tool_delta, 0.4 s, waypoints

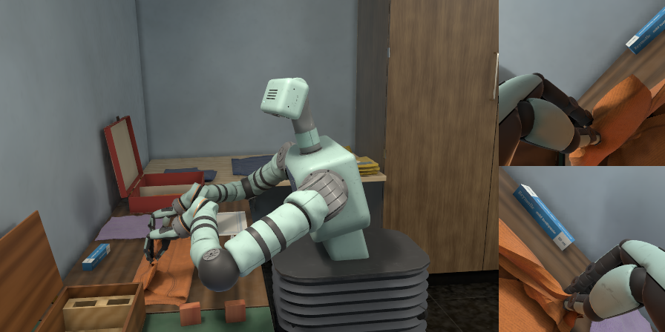R -349 581 1476, -36 93 -2, -93 -36 -6, 0, tips 12 31 105, 18 40 105, 4 39 104. L -292 538 1183, -33 94 -2, 94 34 6, 0, tips 13 -31 105, 18 -42 106, 3 -40 106. Base. Camera 625, -1 23 97, 100 3 0

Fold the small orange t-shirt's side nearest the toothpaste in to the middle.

R500491506492500500500t504534481i496478486m500491494 L500526519506500500500t504464480i497523487m502513492 B500500500
